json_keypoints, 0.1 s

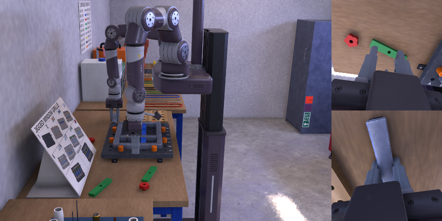R 370 -294 16, 0 0 -100, 100 4 0, 25. L 219 411 126, 0 0 -100, 1 -100 0, 35. Base. Camera 161 1751 692, -4 -96 -29, -100 4 2
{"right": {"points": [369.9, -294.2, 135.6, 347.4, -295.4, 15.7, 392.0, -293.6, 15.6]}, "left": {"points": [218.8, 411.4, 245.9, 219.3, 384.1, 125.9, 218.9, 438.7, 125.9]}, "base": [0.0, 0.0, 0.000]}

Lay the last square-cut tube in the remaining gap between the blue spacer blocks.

{"right": {"points": [369.4, -291.6, 152.8, 359.0, -292.1, 32.9, 379.0, -291.7, 32.8]}, "left": {"points": [218.7, 411.2, 246.0, 219.3, 384.0, 126.0, 218.9, 438.6, 126.0]}, "base": [-0.1, 0.0, 0.000]}
